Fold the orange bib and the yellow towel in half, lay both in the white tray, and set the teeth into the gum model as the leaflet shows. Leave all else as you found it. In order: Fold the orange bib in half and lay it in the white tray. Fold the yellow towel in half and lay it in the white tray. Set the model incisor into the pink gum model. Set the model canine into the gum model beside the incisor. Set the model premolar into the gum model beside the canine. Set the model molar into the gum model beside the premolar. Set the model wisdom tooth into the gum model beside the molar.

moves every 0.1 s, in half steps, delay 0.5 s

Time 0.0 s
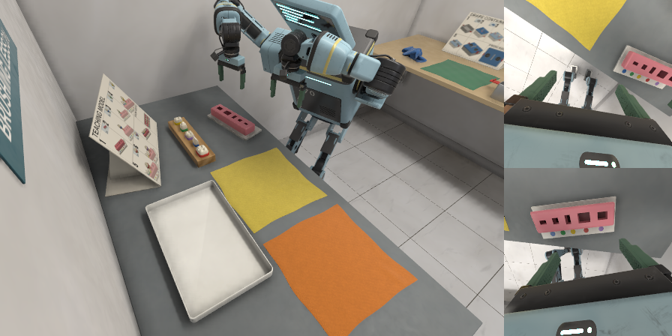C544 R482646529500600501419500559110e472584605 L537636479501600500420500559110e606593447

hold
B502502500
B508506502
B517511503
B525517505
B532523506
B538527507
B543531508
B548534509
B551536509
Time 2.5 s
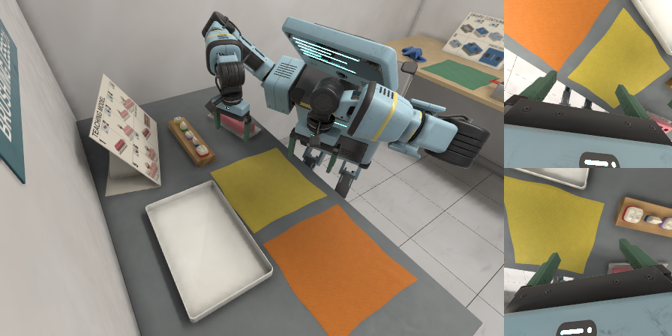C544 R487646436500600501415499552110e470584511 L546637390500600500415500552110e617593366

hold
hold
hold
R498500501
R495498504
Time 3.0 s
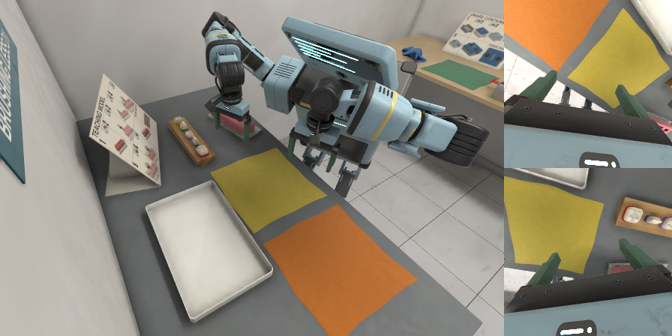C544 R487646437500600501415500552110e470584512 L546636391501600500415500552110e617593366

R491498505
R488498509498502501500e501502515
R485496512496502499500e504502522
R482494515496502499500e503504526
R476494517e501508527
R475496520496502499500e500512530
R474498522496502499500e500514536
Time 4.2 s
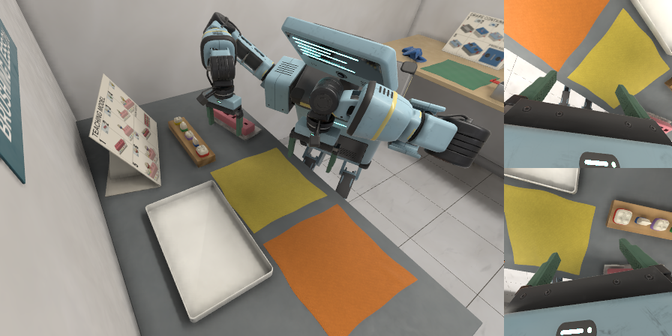C544 R479644443501600496416503554110e470587522 L546636391500600500415500552110e617593366

R475508526494498494500e498536537
R479512525491496493500e498540535
R482514521491494493500e497542533
R486518520491490493500e496546529
R490522514491488493500e493550522
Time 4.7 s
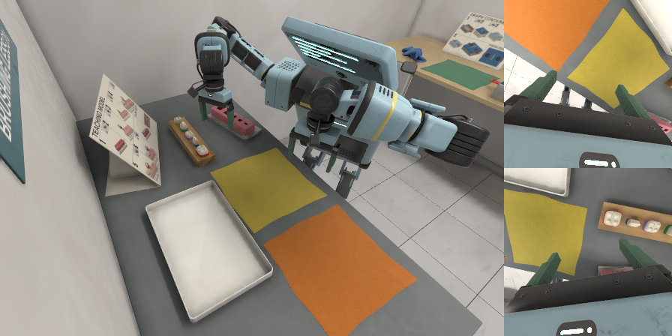C544 R472644450504599489416510554110e470595533 L546636391500600500415500552110e617593366

R495522508489488493500e492554518
R499524503489486493500e490556512
R503526497488482491500e488560507
R507528491488478491500e486556497
R512526485489476493500e484556491
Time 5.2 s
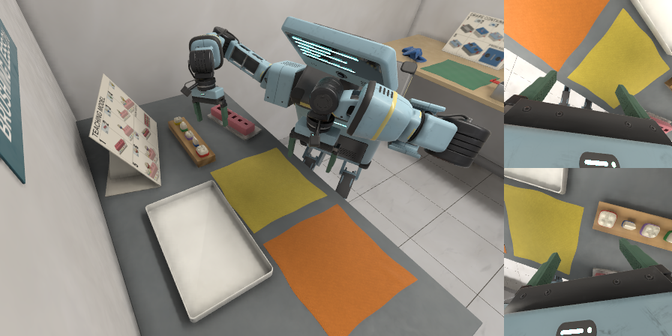C544 R467649455513597481414520547110e469607541 L546637391500600500415500552110e617593366

R516524479490474495500e482550481
R521522471490472497500e479548471
R525520468490470497500e479546465
R526516465491468499500e479540461 Le500500500
R529514464492466501500e478534457
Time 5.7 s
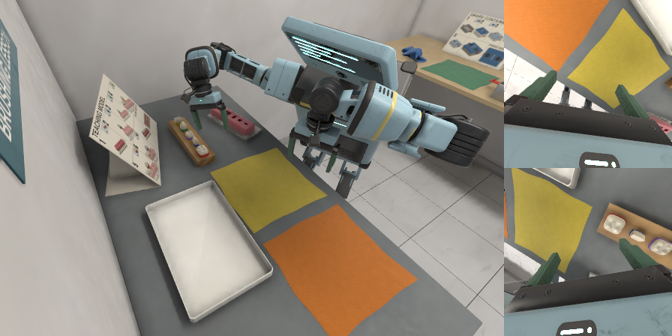C544 R468655454524593474409531528110e466623542 L546636391500600500415500552110e617593366

R533510461491462503500e479526452
R534508460493464505500e480516450
R533504461494464506500e482508449
R533502463495464508500e483504442
R534500464495464510500e485498442
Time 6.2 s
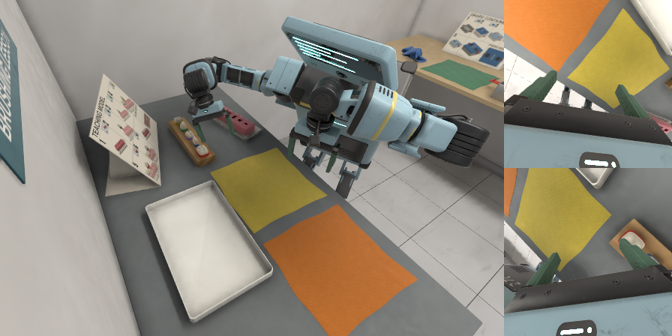C544 R475660446533591474406534498110e460634533 L546637391501600500415500552110e617593366

R533498467496464512500e488488443
R530496470497466514500e490484448
R527496473498468513500e492478450
R523496475499470515500e495472451
R520494478500470517500e498468452
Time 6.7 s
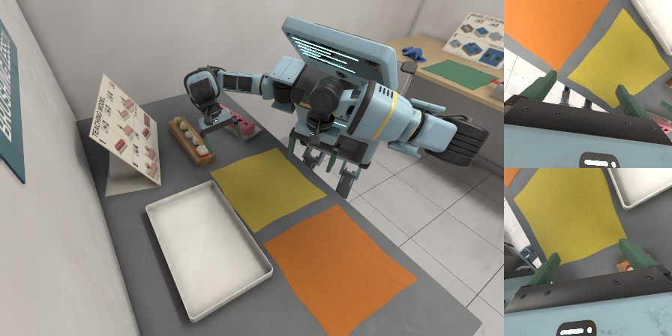C544 R484662435535592481411527464110e456636518 L546637391501600500415500552110e617593366

R519494481502472516500e498468458
R515492484502474516500e501466461 Le500500500
R510492486502476516500e504466464
R509492488502478516500e504466471
R505494492502482516500e507466472
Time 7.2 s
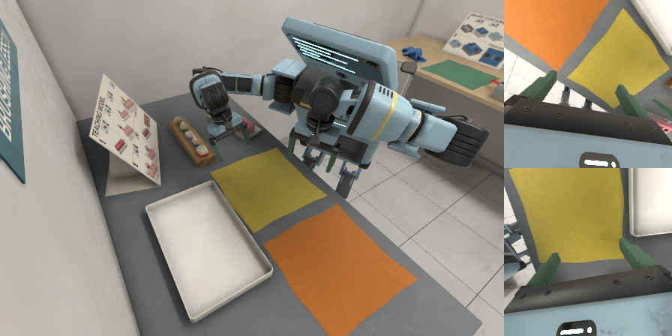C544 R490660428527596489423515438110e454630504 L546636391501600500415500552110e617593366

R504492492503484514500e506468476
R502492493503484514500e506470481
R501494496502488512500e508470482
R501494496502490512500
R499494496502492510500e506480487
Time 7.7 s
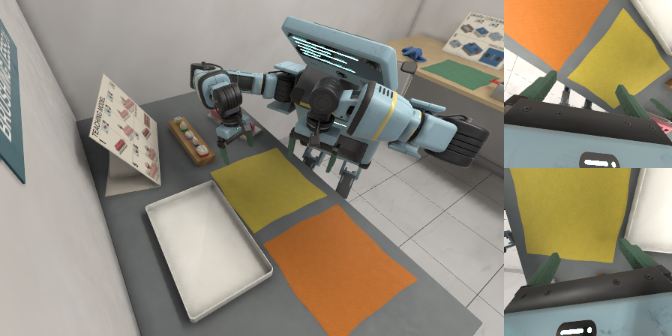C544 R493659425514599496436505423110e455621495 L546637391501600500415500552110e617594366

R499496498503492508500
R499496498502494506500
Re505486496
R500498500501498502500
R500498500
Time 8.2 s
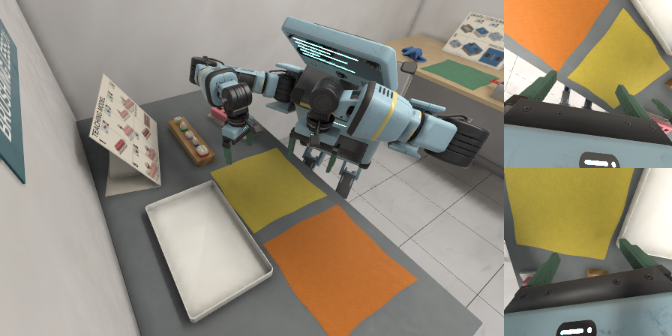C544 R493657423503600499445501417110e456614491 L546636391501600500415500552110e617593366

hold
hold
R516504486500504500460 L510508481500492500460
R534506471500508500460 L523516458500484500460
R552508456500512500460 L538526433500474500460
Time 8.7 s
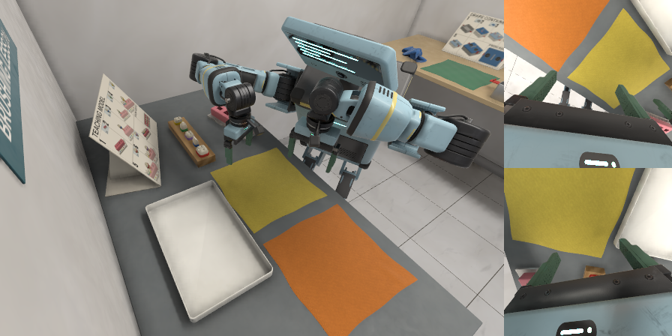C544 R493656423500600500448500415110e457611490 L546636391501600500415500552110e617593366

R561510446500514500473 L546532420500468500466
R568512441500514500500e528484420 L547534413500464500500e563520475
R570512441497516499500e535484419 L547534413500462500500e563516481
R570510441497516499500e540486422 L549534412500462500500
R570512441500516500500e544492421 L549534412500464500500
R569512439500516500500e547496424 L549534412500464500500
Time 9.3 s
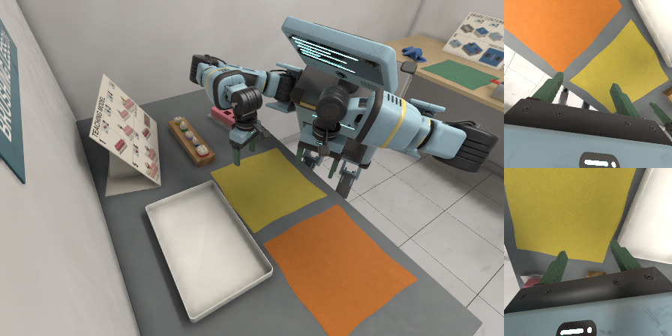C544 R501658416500600500442500418066e460609477 L551641381501600500408501539073e627597361

R569512439500516500500e554494425 L548534410498462501500
R570512441497514499500e556496431 L549534412498462501500
R570510441497514499500e559498434 L549532412500462500500
R570512441500516500500e562502437 L549536412500462500500
R570514441500516500500e567504440 L549536412498464501500
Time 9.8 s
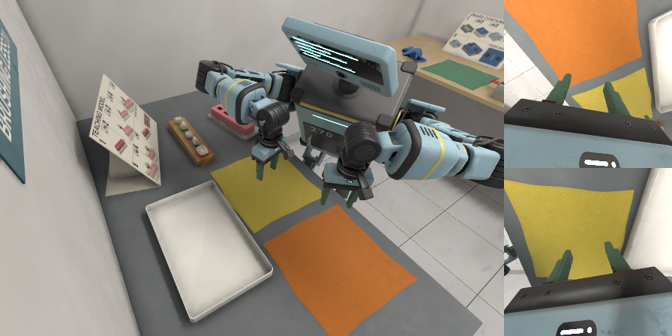C544 R520661400500600500431500428060e472606456 L564650357500600501400500506060e642603356

R568520441498516501500 L547542413497464499500
R563528445497514499500 L544548421499466498500
R550548456497510499500 L536564434500474500500
R537566467500508500500 L527578450498482501500
R519574482e522532479 L514580474498490501500
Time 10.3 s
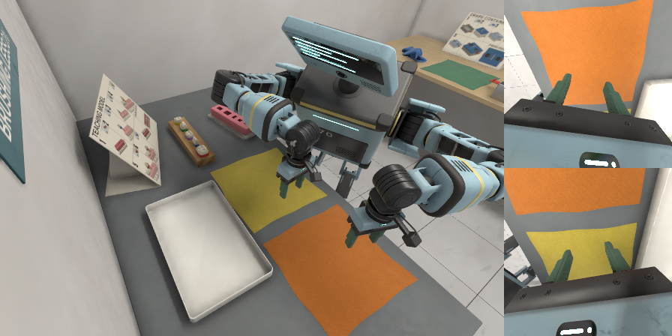C544 R539664384500600501421500439060e488606438 L578659333500600500404500471060e652609354

R506572494 L505574492
R500560500 L500562500
R501548502 L498548501
R500528500 L498526501500500500500
hold
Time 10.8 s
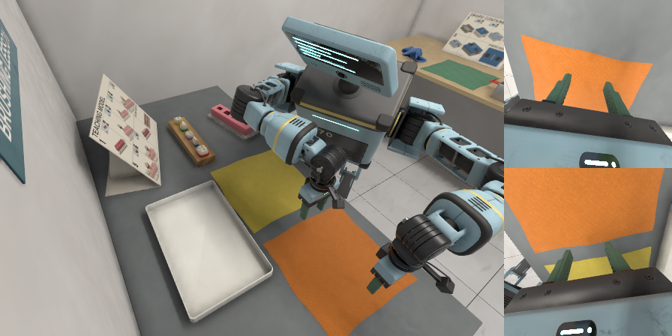C544 R553676372500600501415500447060e501614427 L587676316500600500414500448060e655619352

L500500500
hold
R497500499
R495502498 L499504498
R492506495 L497506499
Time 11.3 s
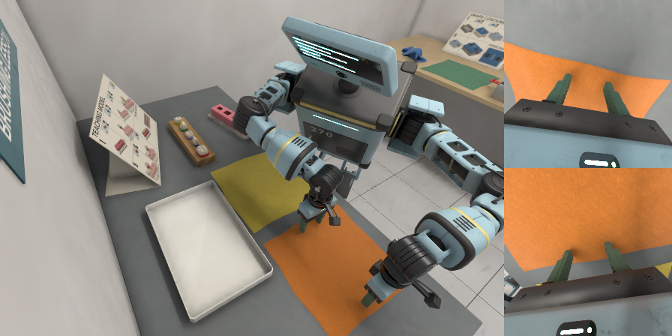C544 R553689371500600500415500447060e501619426 L588689315500600500415500448060e655623352

R494508496 L497508499
R497508499 L500508500
R500508500 L500508500
R500508500 L500508500
R500508500 L500508500
R500506500 L500506500
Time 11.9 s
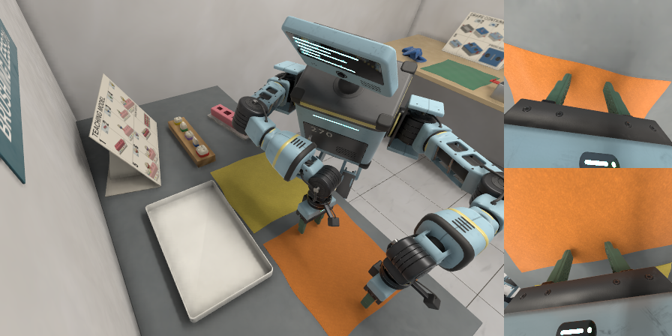C544 R552690371500600500415500447060e501620426 L587689315500600500415500448060e654624352

L500504500
L500502500
hold
hold
R500506500 L500502500
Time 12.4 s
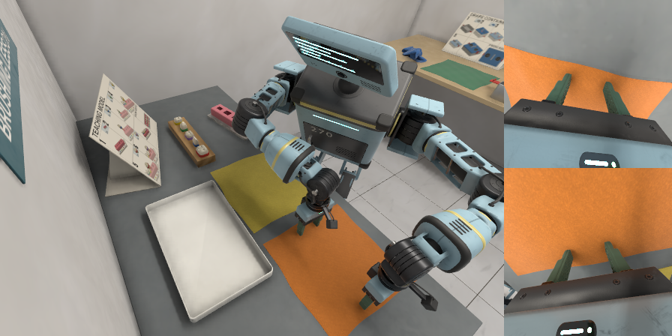C544 R552691371500600500415500447060e501621426 L587692315500600500415500448060e654625351

L500504500
L500506500
R500508500 L500508500
R500508500500500500500
hold
hold
hold
R502508499500500500500 L500508500502500499500
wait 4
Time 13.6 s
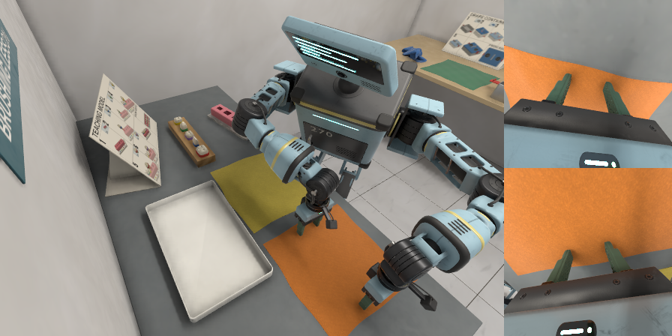C544 R552691371501600500415501447060e500621426 L587692315500600500415500448060e654625351

R500508500500500500497 L500508500502500499497
hold
R500508500500500500497 L503510501500500500497
hold
R500508500500500500497 L502508499502500499497
hold
R500508500500500500497 L500510500500500500497
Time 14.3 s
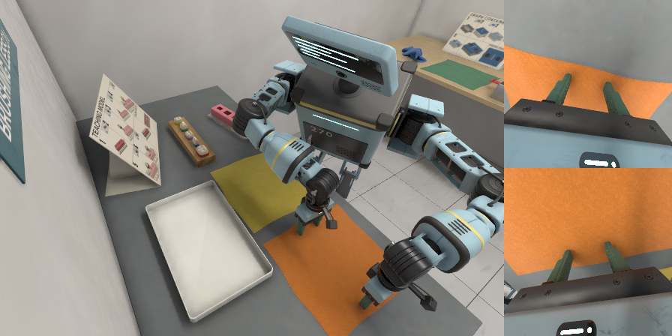C544 R552691371501600500415501447058e500622426 L587692315501600500415501448058e653625351

hold
R500508500500500500497 L500508500502500499497
hold
R499508498500500500497 L500508500502500499497
hold
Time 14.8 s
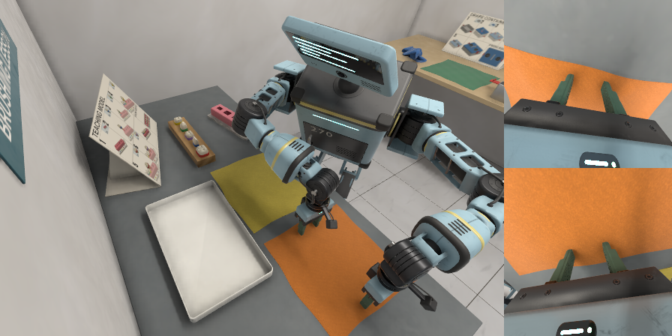C544 R552691371501600500415501447051e500622426 L587692315500600500415500448050e654625351

R500508500500500500497 L502510499500500500497
hold
R500508500500500500497 L502510499502500499497
hold
R497508499500500500497 L500508500500500500497
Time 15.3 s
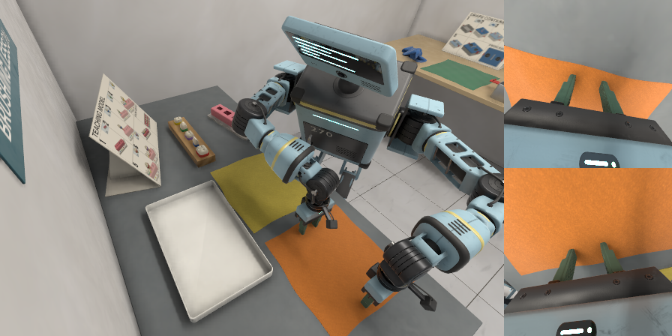C544 R552691371501600500415501448046e500622426 L587692315501600500415501448045e653625351

hold
R500508500500500500497 L502510499502500499497
hold
R499508498500500500497 L500510500500500500497
hold
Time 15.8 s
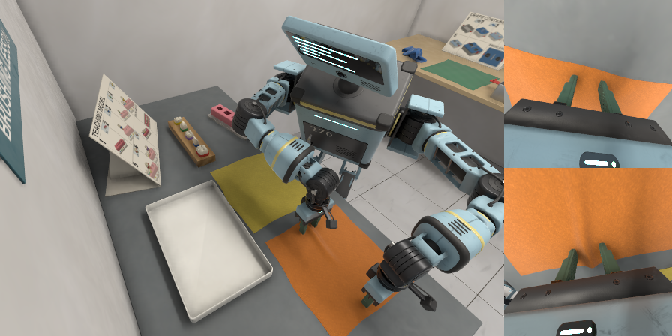C544 R552691371501600500415501448038e500622426 L587692315500600500415501448038e654625351

R498508501500500500497 L502508499502500499497
hold
R497508499502500499497 L499510498500500500497
hold
R500508500501500502497 L502508499502500499497
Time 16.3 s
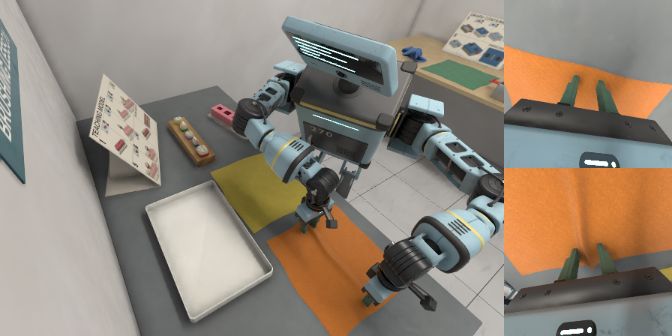C544 R552691371501600500415501448033e500622426 L587692315500600500415500448033e654625351

hold
R500508500500500500497 L500510500500500500497
hold
R500508500500500500497 L502510499502500499497
hold
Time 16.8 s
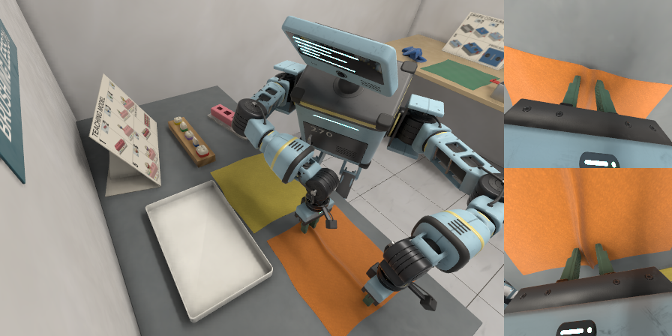C544 R552691371501600500415501448026e500622426 L587692315501600500415500448026e654625351

R497508499500500500497 L500508500500500500497
hold
R497508499500500500497 L502510499502500499497
hold
R497508499500500500497 L500508500500500500497
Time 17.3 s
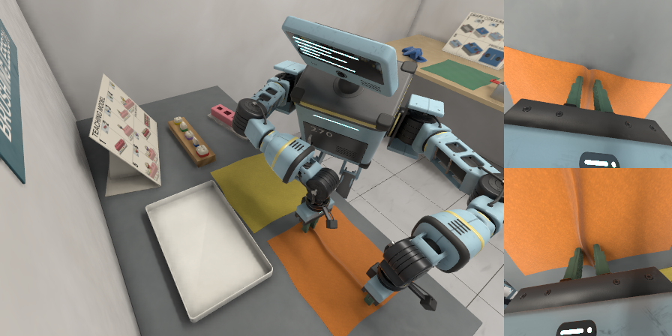C544 R552691371501600500415501448021e500622426 L587692315501600500415501448021e654625351

hold
R499510498500500500497 L502510499502500499497
R499508498
R498508501502500499497 L499510498502500499497
hold
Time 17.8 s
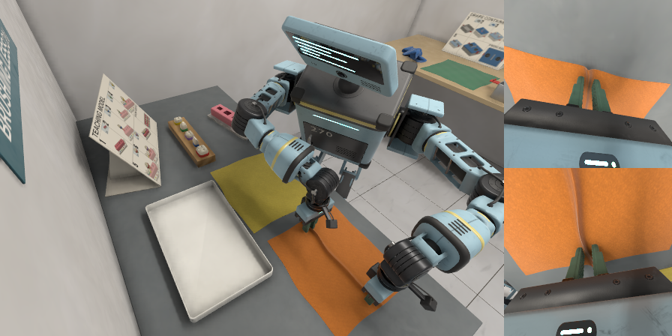C544 R552691371501600500415501448014e500622426 L587692315500600500415501448014e654625351

R500508500501500502497 L502508499500500500497
hold
L502510499
hold
hold
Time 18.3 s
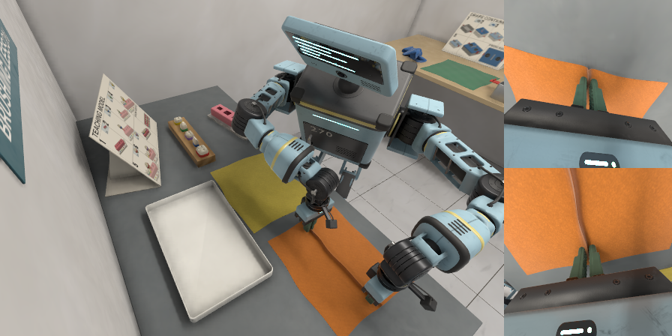C544 R552691371502600500415501448007e500622426 L587692315501600501415501448007e654625351

hold
R500488500 L502488499
R500466500 L502466499
R503440501 L500438500
R503424503 L501422502
R501418502e502456510 L500416500
R496420499e505454509 L497418497
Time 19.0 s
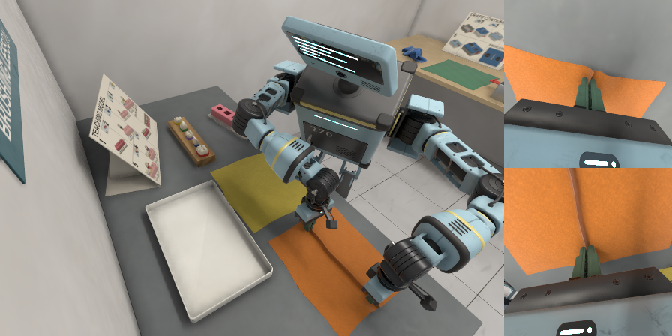C544 R552691371501600500415501448002e500621426 L587691315501600500415501448002e654625351

R492420495499500503500 L492420495499500503500
R487420492498500505500 L486420490
R481424490498500505500 L479424488498500505500
R476424485498500505500 L473424484496500506500
R470426483496500508500e513460512 L470426483496500506500
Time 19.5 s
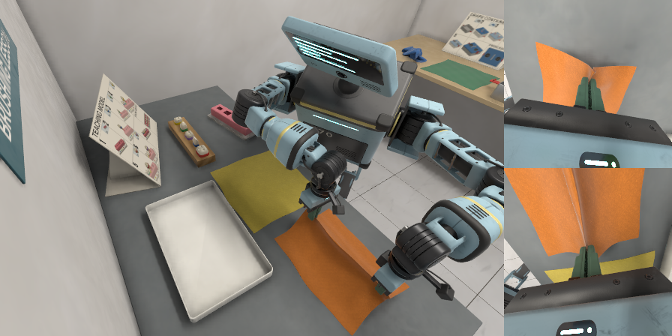C544 R552672371501600500415500448002e501611428 L587672315500600500415500448002e654617353

R469432484496500508500 L470430483496500506500e463466509
R473444484496500508500 L476444485496500506500
R481458488 L481458488496500506500
R491478493499500503500 L491482493
hold
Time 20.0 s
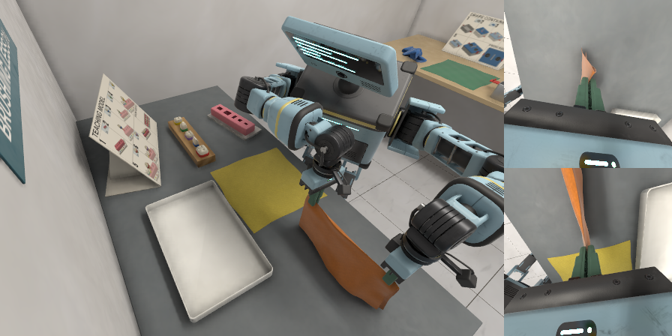C544 R547650367496600497415495448002e503601431 L581650312496600498415495448002e647609354

R500500500 L499500498
hold
L500500500
hold
B502497494
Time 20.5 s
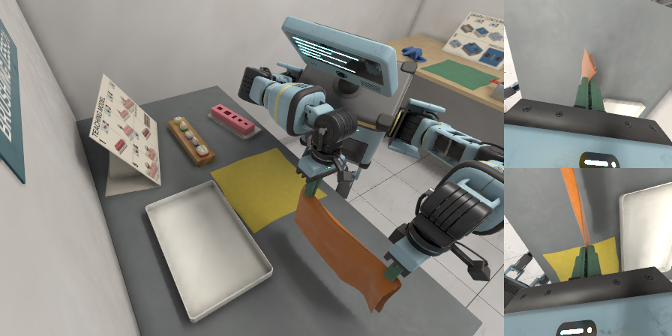C544 R542641365492600495415491448002e505597431 L577641309492600495415491448002e642605355

B505490483
B509482469
B513474458
B515469450
B516468446
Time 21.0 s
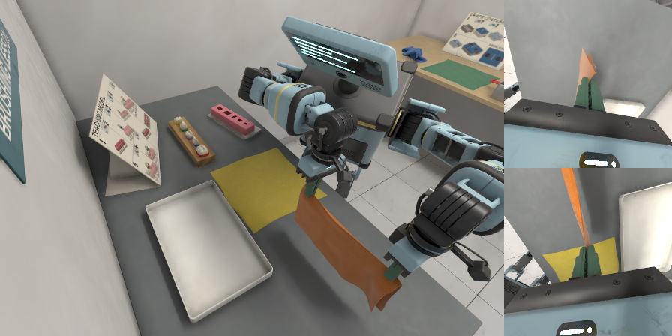C544 R542641365492600495415490448002e505597432 L576641309492600495415491448002e641605355

R501500502 B516468446
B514471451
B512476460
B508483471
B504491484
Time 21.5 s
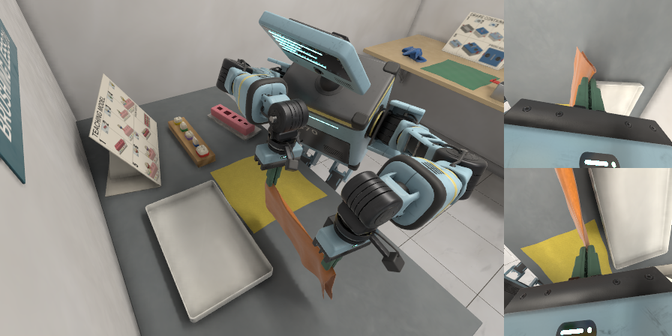C544 R508641378491600496408491462002e483597450 L533641317491600497408491463002e605605352

hold
hold
hold
L498500501
hold
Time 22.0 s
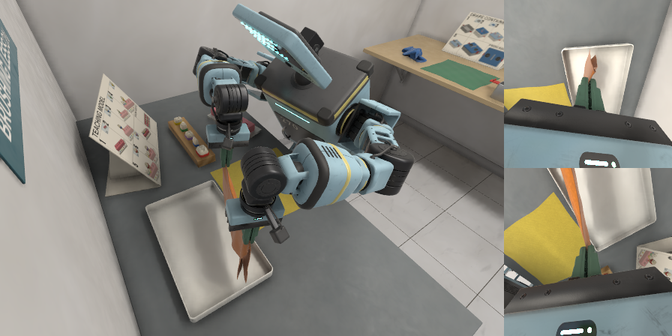C544 R482641393491600497404491475002e466597468 L499641330491600498404491475002e575605355

hold
hold
hold
hold
hold
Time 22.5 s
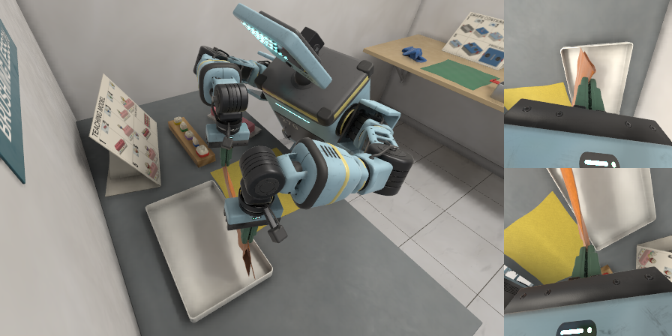C544 R483641393491600497404491475002e467597467 L500641329491600498404491475002e576605354

hold
hold
hold
hold
hold
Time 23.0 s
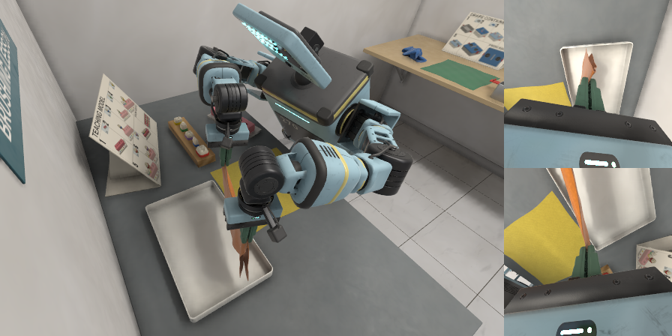C544 R483641393491600497404491475002e467597467 L500641329491600498404491475002e576605354

hold
hold
hold
hold
hold
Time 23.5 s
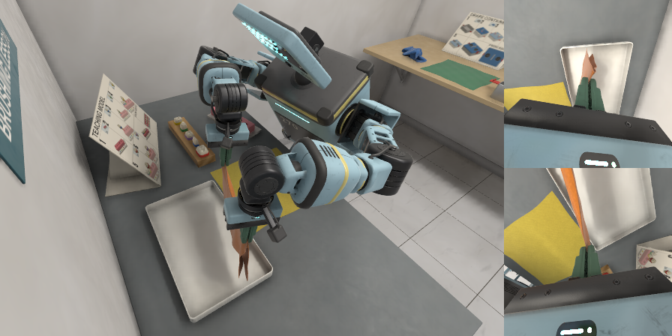C544 R483641393491600497404491475002e467597467 L500641329491600498404491475002e576605354

hold
hold
hold
hold
hold
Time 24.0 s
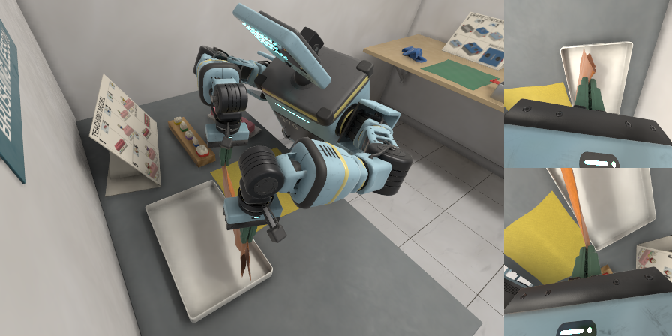C544 R483641393491600497404491475002e467597467 L500641329491600498404491475002e576605354

R476500492498496507500 L483500495498496507500
R447502483495492515500 L464502489495492515500
R420504473490488520500 L448504485490488520500
R406504468490486525500 L438504482487484524500
R400504466489484527500e493502505 L434504481489484527500
